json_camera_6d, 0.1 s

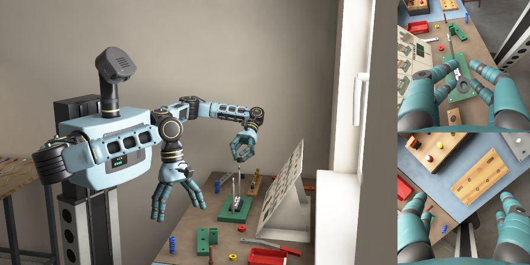R -54 207 1219, 11 99 12, -83 16 -53, 112, tips 19 -66 131, 19 66 131, -19 66 131, -19 -66 131. L 167 95 1889, -40 75 -53, -87 -12 49, 16, tips 18 16 131, 19 -16 131, -19 -18 132, -19 18 132. Base. Camera 1581, -2 -96 -26
{"right": {"position": [-0.054, 0.207, 1.219], "rotation": [0.541, 0.038, -0.840, -0.833, 0.157, -0.530], "gripper": 0.112, "thumb": [0.019, -0.066, 0.131], "index": [0.019, 0.066, 0.131], "middle": [-0.019, 0.066, 0.131], "ring": [-0.019, -0.066, 0.131]}, "left": {"position": [0.167, 0.095, 1.889], "rotation": [-0.301, -0.654, -0.694, -0.866, -0.117, 0.486], "gripper": 0.016, "thumb": [0.018, 0.016, 0.131], "index": [0.019, -0.016, 0.131], "middle": [-0.019, -0.018, 0.132], "ring": [-0.019, 0.018, 0.132]}, "base": [0.000, 0.000, 0.000]}

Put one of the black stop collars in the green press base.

{"right": {"position": [-0.054, 0.207, 1.219], "rotation": [0.541, 0.037, -0.840, -0.833, 0.159, -0.530], "gripper": 0.112, "thumb": [0.019, -0.066, 0.131], "index": [0.019, 0.066, 0.131], "middle": [-0.019, 0.066, 0.131], "ring": [-0.019, -0.066, 0.131]}, "left": {"position": [0.167, 0.096, 1.887], "rotation": [-0.302, -0.653, -0.695, -0.867, -0.116, 0.485], "gripper": 0.016, "thumb": [0.018, 0.017, 0.131], "index": [0.019, -0.016, 0.131], "middle": [-0.019, -0.010, 0.129], "ring": [-0.019, 0.010, 0.129]}, "base": [0.000, 0.000, 0.000]}
